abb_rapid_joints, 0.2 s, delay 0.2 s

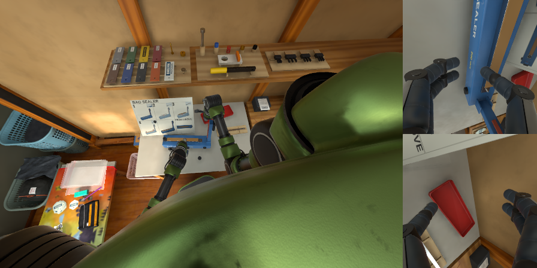R joints 9 -2 106 6 -99 14, 546 -294 218, 67 -18 -72, 64 -36 68, 102, tips 0 -60 145, 12 59 146, -12 59 146. L joints -46 -13 95 -29 -27 -141, 392 -65 109, 25 -22 -94, 84 -45 32, 32, tips 0 25 145, 12 -24 146, -12 -24 147. Torso joints 815. Base. Head -27 66. Camera 85 -27 997, 36 -19 -91, -46 -89 0
T_ROB_R: MoveAbsJ [9.3,-2.1,106.3,6.4,-99.2,14.5], vmax, fine, tool0;
T_ROB_R: g_MoveTo 101.6;
T_ROB_R: Set_thumb [0.0,-60.0,145.3];
T_ROB_R: Set_index [11.5,58.7,146.3];
T_ROB_R: Set_middle [-11.5,58.7,146.3];
T_ROB_L: MoveAbsJ [-46.4,-13.1,95.0,-28.9,-26.7,-141.5], vmax, fine, tool0;
T_ROB_L: g_MoveTo 31.9;
T_ROB_L: Set_thumb [0.0,25.1,145.2];
T_ROB_L: Set_index [11.5,-23.8,146.3];
T_ROB_L: Set_middle [-11.5,-24.1,146.7];
Set_torso [814.8];
Set_base [0.0,0.0,0.0];
Set_head [-27.3,66.0];

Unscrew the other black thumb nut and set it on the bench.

T_ROB_R: MoveAbsJ [-8.1,-0.2,103.0,10.8,-99.6,44.6], vmax, fine, tool0;
T_ROB_R: g_MoveTo 102.2;
T_ROB_R: Set_thumb [0.0,-60.2,145.3];
T_ROB_R: Set_index [11.5,59.1,146.2];
T_ROB_R: Set_middle [-11.5,59.1,146.2];
T_ROB_L: MoveAbsJ [-29.0,-3.1,91.8,-11.1,-38.0,-162.4], vmax, fine, tool0;
T_ROB_L: Set_thumb [0.0,24.4,145.1];
T_ROB_L: Set_index [11.5,-23.4,146.3];
T_ROB_L: Set_middle [-11.5,-24.2,146.6];
Set_base [-0.1,-0.1,0.0];
